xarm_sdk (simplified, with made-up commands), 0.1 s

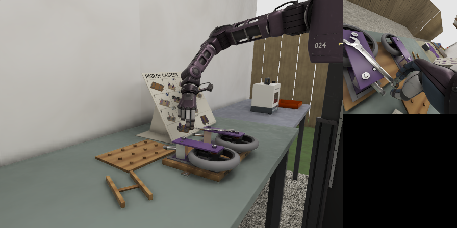R 417 -283 88, 0 -1 -100, 57 82 -1, 30, tips 12 17 104, 20 61 105, 5 60 105, -8 34 55, -18 32 50. Base. Camera 836 448 307, -41 -89 -21, -91 42 1
arm.set_servo_cartesian([417.5, -283.0, 88.0, -179.7, 0.3, 145.5])
arm.set_gripper_position(321)
arm.move_thumb(12.5, 17.4, 104.4)
arm.move_index(19.9, 60.6, 105.2)
arm.move_middle(5.3, 60.4, 105.1)
arm.move_ring(-7.9, 34.0, 55.2)
arm.move_little(-18.0, 32.4, 49.9)
base.move(0.0, 0.0, 0.0)

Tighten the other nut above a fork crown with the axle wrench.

arm.set_servo_cartesian([416.3, -283.1, 81.4, -180.2, 0.2, 145.0])
arm.set_gripper_position(320)
arm.move_thumb(12.6, 17.4, 104.4)
arm.move_index(19.8, 61.2, 105.4)
arm.move_middle(5.2, 60.3, 105.1)
arm.move_ring(-8.0, 34.1, 55.7)
arm.move_little(-17.7, 32.5, 49.5)
base.move(0.1, 0.1, 0.0)
